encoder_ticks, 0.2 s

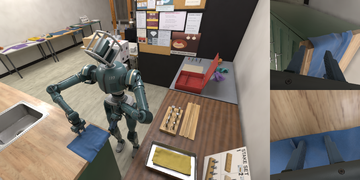R joints 83 39 -110 106 78 -69 -12, 410 -152 74, 0 0 -100, -99 13 0, 38. L joints 71 32 -129 141 -2 -90 26, 301 86 98, 67 -21 -72, 72 -10 69, 40. Torso joints 507. Base. Camera 847 563 1005, -73 -32 -61, -35 93 -7
2994,2486,797,3254,2931,1266,1916,38,2857,2416,585,3657,2026,1029,2348,40,507,0,0,2048

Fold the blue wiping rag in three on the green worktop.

2992,2492,796,3254,2931,1269,1912,38,2858,2415,586,3657,2027,1029,2347,40,507,0,0,2048
